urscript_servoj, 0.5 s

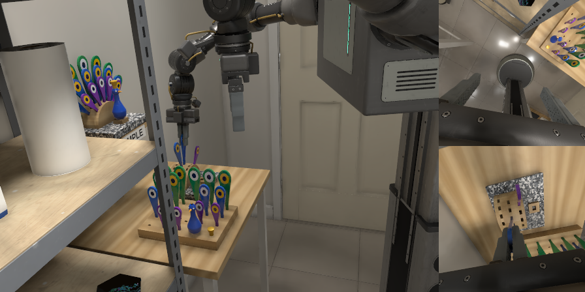R joints 81 52 -111 77 -53 9 47, 542 -436 166, 6 18 -98, -94 34 0, 5. L joints 120 21 -100 138 -70 19 -153, 362 139 440, 0 0 -100, 0 -100 0, 110. Torso joints 906. Base. Camera 382 836 663, 2 -93 -38, -100 1 -8
servoj([1.4139, 0.9010, -1.9430, 1.3387, -0.9284, 0.1505, 0.8224]) # right
rq_move(243) # right
servoj([2.0878, 0.3748, -1.7454, 2.4008, -1.2233, 0.3363, -2.6677]) # left
rq_move(0) # left
set_torso([0.906])
set_base([0.000, 0.000, 0.0000])

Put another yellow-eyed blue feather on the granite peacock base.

servoj([1.4046, 0.8952, -1.9718, 1.3273, -0.8798, 0.1663, 0.8244]) # right
rq_move(254) # right
servoj([2.0897, 0.3754, -1.7443, 2.4005, -1.2234, 0.3390, -2.6680]) # left
set_torso([0.905])
set_base([0.000, 0.000, 0.0001])
